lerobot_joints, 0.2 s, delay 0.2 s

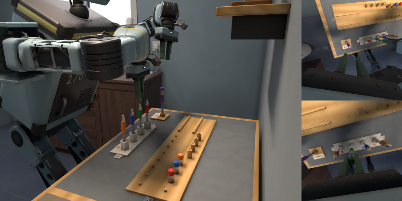R joints 117 9 -85 115 -89 95 -73, 344 29 165, 0 0 -100, 0 -100 0, 17. L joints 150 73 -97 129 119 -89 35, 360 272 283, 0 -25 -97, -39 -89 23, 26. Torso joints 387. Base. Camera 742 -757 414, -39 87 -30, 92 40 -2
{"right_j1.pos": 117.1, "right_j2.pos": 8.6, "right_j3.pos": -84.6, "right_j4.pos": 114.9, "right_j5.pos": -88.9, "right_j6.pos": 95.5, "right_j7.pos": -73.5, "right_grip.pos": 16, "left_j1.pos": 149.8, "left_j2.pos": 73.1, "left_j3.pos": -97.4, "left_j4.pos": 129.2, "left_j5.pos": 119.1, "left_j6.pos": -89.4, "left_j7.pos": 35.3, "left_grip.pos": 24, "t1.pos": 386.7, "forward.pos": 0.0, "left.pos": 0.0, "turn_left.pos": 0.0}

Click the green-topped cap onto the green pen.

{"right_j1.pos": 116.3, "right_j2.pos": 8.6, "right_j3.pos": -85.6, "right_j4.pos": 115.0, "right_j5.pos": -90.1, "right_j6.pos": 94.9, "right_j7.pos": -73.5, "right_grip.pos": 0, "left_j1.pos": 149.8, "left_j2.pos": 73.1, "left_j3.pos": -97.4, "left_j4.pos": 129.2, "left_j5.pos": 119.1, "left_j6.pos": -89.4, "left_j7.pos": 35.3, "left_grip.pos": 24, "t1.pos": 386.7, "forward.pos": 0.0, "left.pos": 0.0, "turn_left.pos": 0.0}
